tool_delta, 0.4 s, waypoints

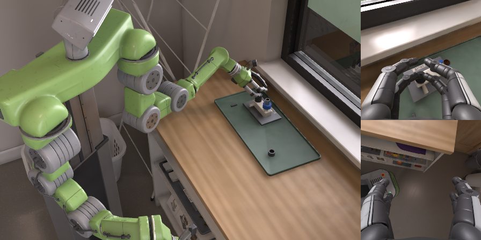R -11 1253 752, 41 90 14, 58 -14 -80, 126, tips 18 -74 147, 18 74 147, -18 74 147, -18 -74 147. L 304 1284 1611, 74 67 -3, -4 1 -100, 11, tips 18 14 147, 18 -13 146, -18 -13 146, -18 14 146. Base. Camera 1391, -2 67 74, 100 4 0

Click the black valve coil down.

R504500501500500500500 L503501497499498500501t500500500i500500500m500497502r500500502 B500500500
